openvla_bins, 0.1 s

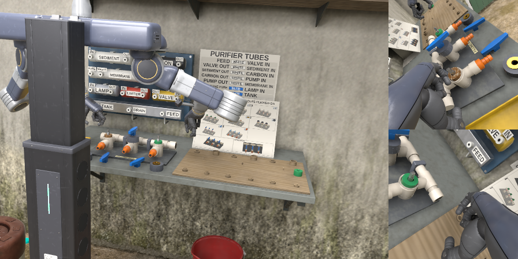R -22 27 1647, -7 96 26, -30 -27 91, 29, tips 15 16 107, 16 78 108, 6 43 74, -10 40 64, -22 39 59. L -486 -17 1732, -7 96 26, -98 -11 15, 29, tips 16 -16 107, 16 -78 108, 6 -44 74, -10 -40 66, -21 -39 59. Base. Camera 582, 7 -96 -26

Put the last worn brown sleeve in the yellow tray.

148 131 125 127 144 131 79 128 128 128 128 128 128 128 128 128 128 128 129 128 128 128 145 132 125 128 129 128 78 128 128 128 128 128 128 128 128 128 128 128 128 128 128 128 128 128 128
